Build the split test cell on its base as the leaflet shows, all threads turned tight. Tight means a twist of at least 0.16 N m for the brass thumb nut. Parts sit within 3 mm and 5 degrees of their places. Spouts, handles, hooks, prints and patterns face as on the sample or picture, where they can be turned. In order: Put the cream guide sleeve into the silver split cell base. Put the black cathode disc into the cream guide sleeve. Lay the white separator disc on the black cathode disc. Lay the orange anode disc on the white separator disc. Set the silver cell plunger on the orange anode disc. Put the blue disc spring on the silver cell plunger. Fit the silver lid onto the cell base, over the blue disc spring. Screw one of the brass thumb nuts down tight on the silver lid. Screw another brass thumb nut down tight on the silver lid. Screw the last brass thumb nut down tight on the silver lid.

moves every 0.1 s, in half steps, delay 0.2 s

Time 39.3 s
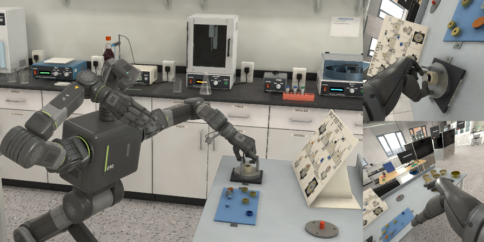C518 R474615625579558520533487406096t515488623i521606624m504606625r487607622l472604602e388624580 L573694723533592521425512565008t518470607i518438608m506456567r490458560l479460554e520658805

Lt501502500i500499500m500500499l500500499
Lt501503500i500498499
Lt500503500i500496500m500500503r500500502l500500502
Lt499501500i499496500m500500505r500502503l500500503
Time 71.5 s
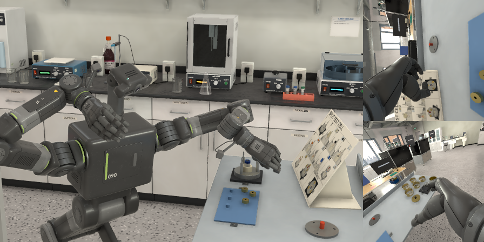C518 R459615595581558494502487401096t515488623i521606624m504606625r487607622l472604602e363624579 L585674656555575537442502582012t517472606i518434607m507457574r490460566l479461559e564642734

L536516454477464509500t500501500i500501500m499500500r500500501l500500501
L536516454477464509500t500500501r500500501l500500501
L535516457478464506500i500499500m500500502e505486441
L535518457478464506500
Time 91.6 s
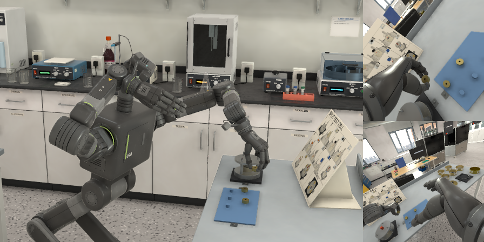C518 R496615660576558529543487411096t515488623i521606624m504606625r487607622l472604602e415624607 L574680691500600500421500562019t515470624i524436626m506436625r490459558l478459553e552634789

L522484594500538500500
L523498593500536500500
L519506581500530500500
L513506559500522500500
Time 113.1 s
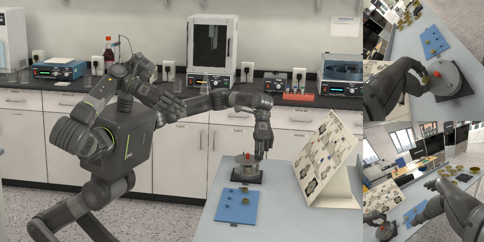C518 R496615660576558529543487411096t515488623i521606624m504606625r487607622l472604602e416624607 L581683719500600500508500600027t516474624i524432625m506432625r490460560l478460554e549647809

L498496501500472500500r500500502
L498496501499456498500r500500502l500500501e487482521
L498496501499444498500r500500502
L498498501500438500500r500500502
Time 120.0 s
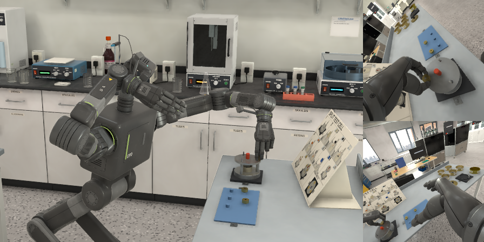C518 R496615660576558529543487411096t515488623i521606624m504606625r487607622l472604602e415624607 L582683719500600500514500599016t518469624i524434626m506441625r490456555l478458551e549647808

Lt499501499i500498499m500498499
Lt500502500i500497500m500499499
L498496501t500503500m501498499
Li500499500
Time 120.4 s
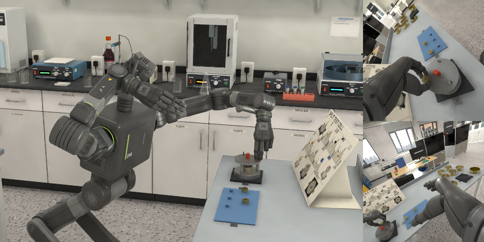C518 R496615660576558529543487411096t515488623i521606624m504606625r487607622l472604602e415624607 L581683719500600500515500599022t518471624i524432626m505436625r490456555l478458551e549647808

hold
L498494501
L498486501
L497476499t499501500m500499500r500501502l500501501
L495470496t498501500i500501500m500498500r500504504l501503503
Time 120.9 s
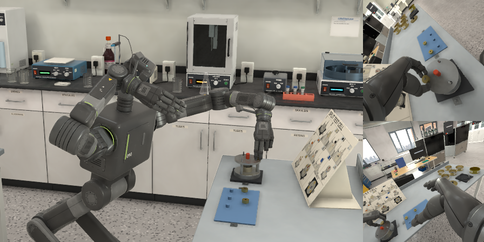C518 R496615660576558529543487411096t515488623i521606624m504606625r487607622l472604602e416624607 L582682719500600500515500599026t518474624i524431626m506435624r490456555l478458551e549646808

L490470487500496500500m500498501r500502504l501503505
L481472467500490500500t498500500r500502504l500500505
L472474447500482500500r500500506l500500504
L463480427500476500500l501500504e507470464
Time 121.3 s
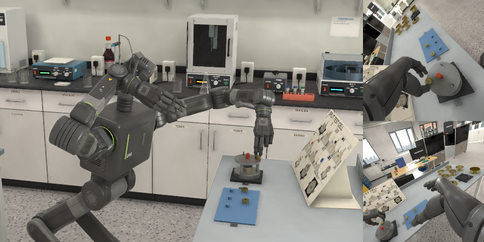C518 R496615660576558529543487411096t515488623i521606624m504606625r487607622l472604602e416624607 L580677717500600500512500599027t516474624i524432626m507433625r490460560l478461555e550644806

L456490415500472500500e506464458
L455510413499470498500r500500502
L459528420499470498500
L463550427500470500500
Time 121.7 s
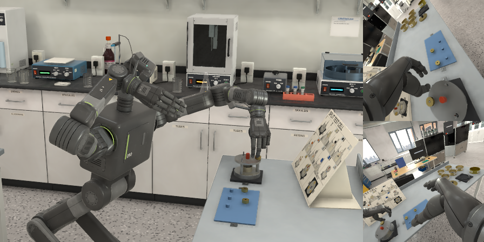C518 R496615660576558529543487411096t515488623i521606624m504606625r487607622l472604602e415624607 L573675701500600500495500600027t515474624i524432626m507433625r490460565l479461559e551638798

L465560430498470501500
L470564439498472501500e508496449
L472560447497476499500e505494453
L480546465499482498500
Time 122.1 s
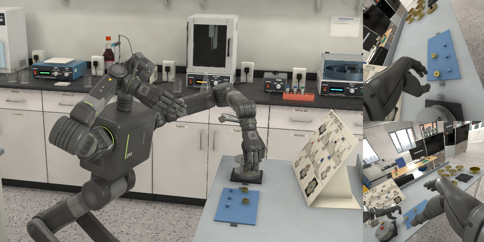C518 R496615660576558529543487411096t515488623i521606624m504606625r487607622l472604602e416624607 L566686688500600500475500597027t515474624i524432626m507433625r490460566l479461559e553637789

L486530480
L494512494500496500500
hold
hold
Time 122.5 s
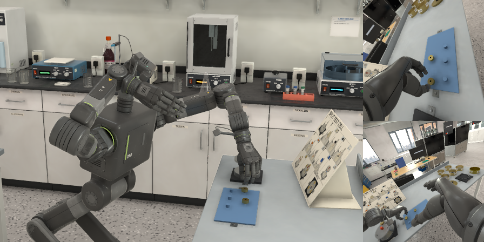C518 R496615660576558529543487411096t515488623i521606624m504606625r487607622l472604602e416624607 L563694682500600500467500595027t515474624i524432626m507433625r490460566l479461559e553637784

hold
L498508501
L499518503
L499532503500498500500
L501534502
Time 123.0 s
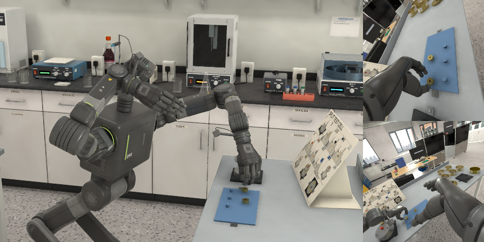C518 R496615660576558529543487411096t515488623i521606624m504606625r487607622l472604602e416624607 L563695682500600500467500594027t515474624i524432626m507433625r490460566l479461559e553638783

L499530503
L499518503t500498500i499504500m500503500
L498510501t500496500i499506500m500505500
Lt500496500i500506500m500505500
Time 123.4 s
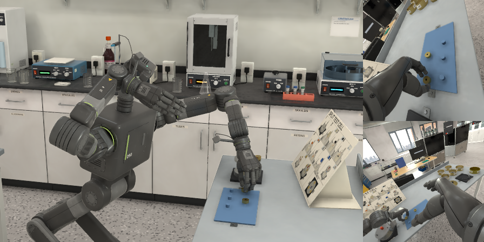C518 R496615660576558529543487411096t515488623i521606624m504606625r487607622l472604602e416624607 L564701682500600500466500594027t515474624i524432626m507433625r490460566l479461559e554641783

Lt500496500i500506500m500505500
L499500503t500498499i500502499m500501499
Lt500493498i499502498m500502498r500500498l500500498
Lt501492498i499502499r500500497
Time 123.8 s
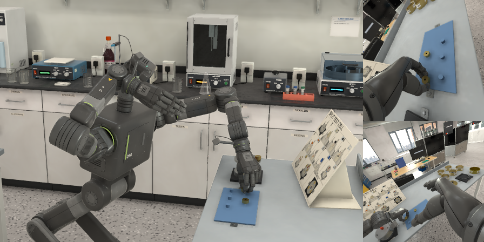C518 R496615660576558529543487411096t515488623i521606624m504606625r487607622l472604602e416624607 L563702682500600500466500594019t515472625i524438626m507438626r490460566l479461559e554641783

Li499503499m500503499l500500497
L498492501i500504499r500500497
L498480501r500500497l501499498
L499460503r500500497l501499498e494478506
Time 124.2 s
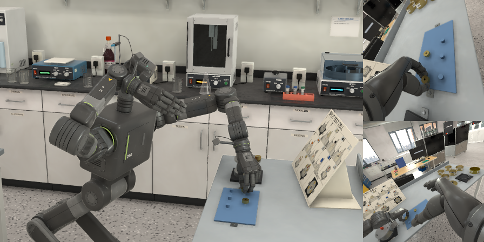C518 R496615660576558529543487411096t515488623i521606624m504606625r487607622l472604602e416624607 L564702682500600500466500594019t515471624i523437625m507437625r490460563l479461557e554641783

L501438509498496501500
L499426522500490500500i499504499r500499498l500500498
L499424538500480500500
L500428553500472500500
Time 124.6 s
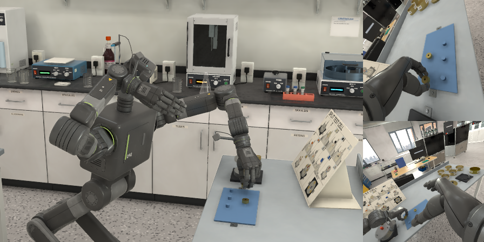C518 R496615660576558529543487411096t515488623i521606624m504606625r487607622l472604602e416624607 L564694683500600500465500594019t515471624i524438625m507437625r491460560l479460554e553636785

L500432564500466500500r499499499l500499499
L500440572500462500500e475464556
L499446574500462500500e473468557
L500464576500462500500e475480556
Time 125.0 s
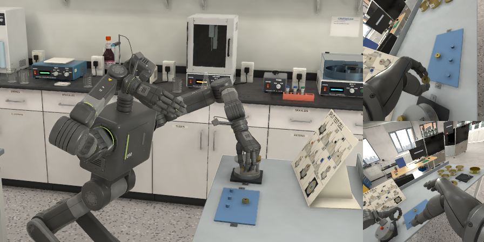C518 R496615660576558529543487411096t515488623i521606624m504606625r487607622l472604602e416624607 L564681693500600500448500585019t515471624i524438625m507437625r490459558l479459553e549630795

L501484578500464500500e478496559
L502498571502470499500
L501502555502478499500
L498504533503486501500
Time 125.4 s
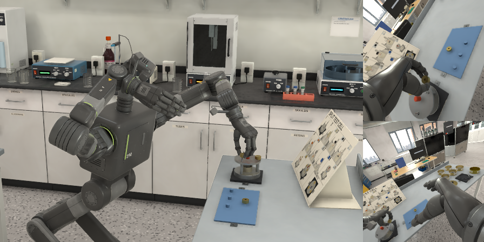C518 R496615660576558529543487411096t515488623i521606624m504606625r487607622l472604602e416624606 L564675708500600499428501570019t515471624i524438625m507437625r490458558l478459553e544628806

hold
hold
hold
hold
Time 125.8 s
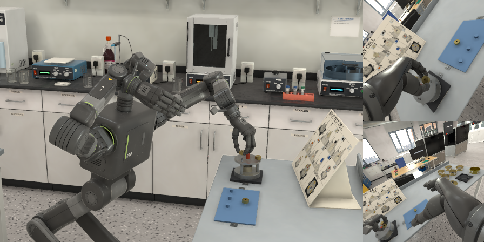C518 R496615660576558529543487411096t515488623i521606624m504606625r487607622l472604602e416624606 L564676714500600500423500563019t515471624i524438625m507437625r490458558l478459553e544628809

L498504501
L498510501
L498516501
L500516500t502493498r500499499
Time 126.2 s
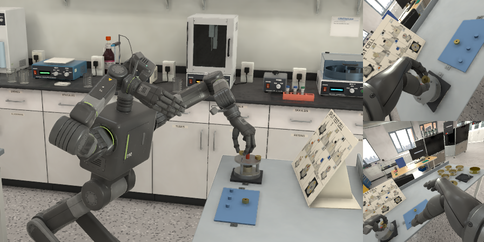C518 R496615660576558529543487411096t515488623i521606624m504606625r487607622l472604602e416624607 L564677714500600500423500563019t515471624i524438625m507437625r490458558l478459553e544629809

L500516500
L498516501
L498514501497502499500
L498510501
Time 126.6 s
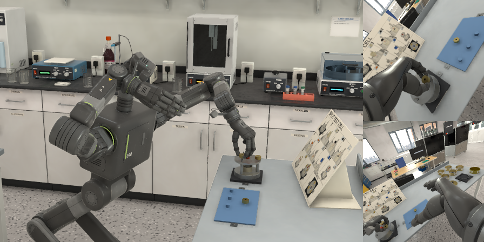C518 R496615660576558529543487411096t515488623i521606624m504606625r487607622l472604602e416624607 L564680714500600500423500563019t516471624i524438625m507437625r490458557l479459552e544630809

hold
hold
hold
Lt501497500i499502500m500501500
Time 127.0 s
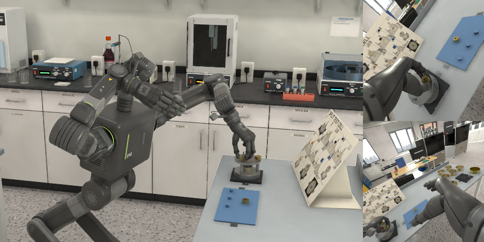C518 R496615660576558529543487411096t515488623i521606624m504606625r487607622l472604602e416624607 L565682714500600499423501564019t516472624i524437626m507437625r490458557l479459552e545631809

L500496500t501500500i500499500m500501500
L502496499498500497500t500501500m500499500
L505498497496500493500t500501500i500498500m500498500
L520498502492500491500t500501500i500497500m500497500
L535498508492498491500i500498500
L543500494493498492500e502504499
L538502469t500494499e511494471
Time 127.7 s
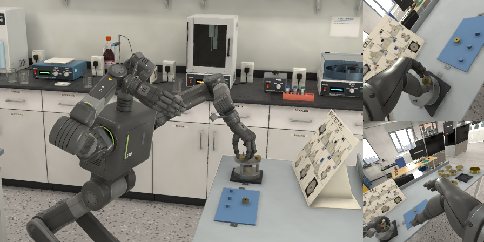C518 R496615660576558529543487411096t515488623i521606624m504606625r487607622l472604602e416624606 L567682713504600496424506564029t516478625i524435625m507435625r490458557l479459552e544633811

L512500454t502493498e513484458
L481498455t505493499
L455496478t506496499i500499500m500499500
L446494506t506501501
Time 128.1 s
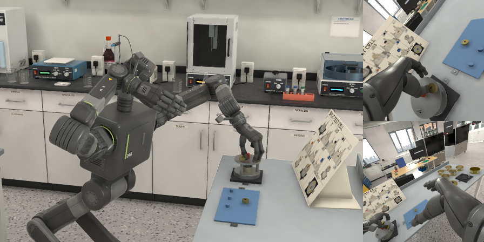C518 R496615661576558529543487411096t515488623i521606624m504606625r487607622l472604602e416624607 L573682709507600494423509564023t511473623i524435625m507434625r490458557l479459552e546631805

L463496533t504504501
L489496545t501506501
L520498539t498506501
L540500525t495505501
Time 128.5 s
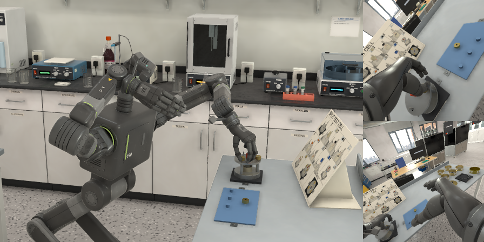C518 R495615660576558529543487411096t515488623i521606624m504606625r487607622l472604602e415624607 L565682710507600494423509563021t521470623i524434625m507433625r490458557l479459552e545632809

L546502496t494500500
L538502469t495495500e513494470
L511500452t498492499e514482453
L483498454t503491499
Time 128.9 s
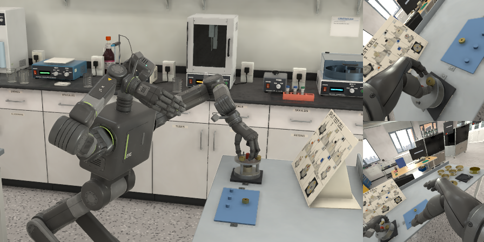C518 R496615661576558529543487411096t515488623i521606624m504606625r487607622l472604602e416624607 L571682713507600494423509563033t514482624i524434625m507433625r490458557l479459552e545633810

L458496476t506494499
L446496503t510499501
L460496530t507505502
L485496546t503509502
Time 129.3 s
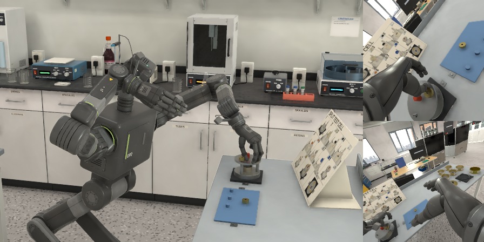C518 R496615660576558529543488411096t515488623i521606624m504606625r487607622l472604602e415624607 L569682707507600494423509564018t514466622i524434625m507433625r490458557l479459552e546631805

L519498540t500509502
L540500525t497506501
L548502495t495502500
L539502468t494496499e512490468
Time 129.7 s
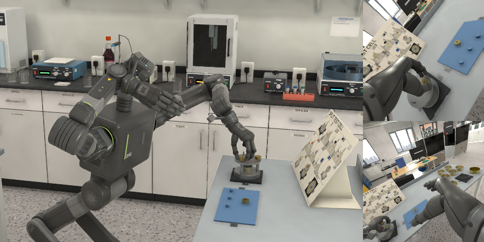C518 R495615660576558529543487411096t515488623i521606624m504606625r487607622l472604602e415624606 L566682713507600494423509563030t522478625i524434625m507433625r490458557l479459552e544633812

L511500452t497492499
L482498453t503490499
L456496477t506492499
L445496501t512496500
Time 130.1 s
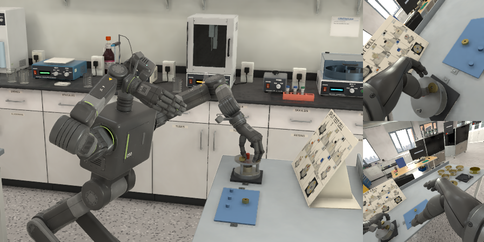C518 R496615661576558529543487411096t515488623i521606624m504606625r487607622l472604602e416624607 L572683709507600495423509563029t507478624i524434625m507433625r490458557l479459552e546631806

L458496531t509504501
L483496547t504510503
L518498543t500509502
L540500525t498507502e493508520
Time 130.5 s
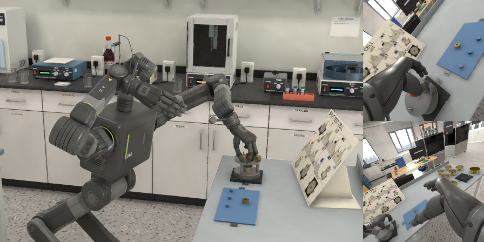C518 R495615660576558529543487411096t515488623i521606624m504606625r487607622l472604602e415624607 L565682710507600494423509564019t520468622i524434625m507433625r490458557l479459552e545632809

L547502494t495503500e504498491
L540500465t495498500e512490465
L513500451t497493499
L484498452t502490499
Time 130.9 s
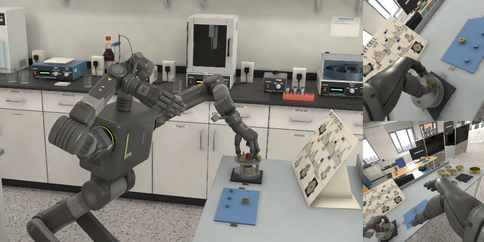C518 R496615661576558529543487411096t515488623i521606624m504606625r487607622l472604602e416624607 L571682714507600494423509563035t516483625i524434625m507433625r490458557l479459552e545632810

L455496473t506492499
L442494499t512495500
L454494529t510504501
L483496547t505509502
